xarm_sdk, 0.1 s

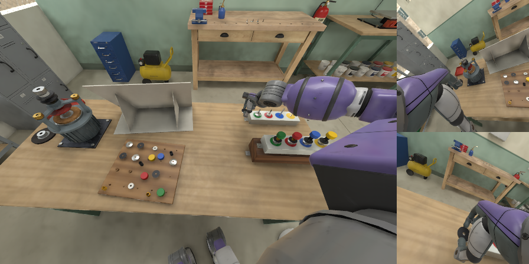R 486 -431 104, 10 13 -99, 79 -61 0, 14, tips 17 26 107, 17 67 108, 6 44 67, -10 41 60. L 339 382 429, 0 0 -100, -100 0 0, 96, tips 15 12 123, 21 -106 124, 4 -106 125, -12 -107 122. Base. Head -24 53. Camera 146 -30 567, 55 -25 -80, -41 -91 0
right.set_servo_cartesian([486.3, -431.3, 103.8, -179.9, -9.7, 52.3])
right.set_gripper_position(128)
right.move_thumb(17.0, 26.0, 106.7)
right.move_index(17.2, 67.0, 107.9)
right.move_middle(6.3, 43.8, 67.2)
right.move_ring(-9.9, 41.4, 59.8)
left.set_servo_cartesian([338.9, 382.4, 429.4, -179.9, -0.2, -90.0])
left.set_gripper_position(850)
left.move_thumb(15.1, 12.0, 123.1)
left.move_index(21.1, -105.7, 124.2)
left.move_middle(4.0, -106.2, 125.3)
left.move_ring(-12.5, -106.9, 121.5)
base.move(0.0, 0.0, 0.0)
head.move(-24.1, 53.1)

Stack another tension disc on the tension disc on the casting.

right.set_servo_cartesian([485.6, -487.0, 105.8, -180.1, -9.2, 49.4])
right.set_gripper_position(95)
right.move_thumb(17.0, 27.6, 105.8)
right.move_index(17.3, 64.0, 106.3)
right.move_middle(6.3, 43.7, 66.4)
right.move_ring(-9.9, 40.9, 59.6)
left.set_servo_cartesian([338.9, 382.5, 429.4, -179.9, -0.1, -90.0])
base.move(0.0, 0.2, 0.0)
head.move(-24.2, 53.1)
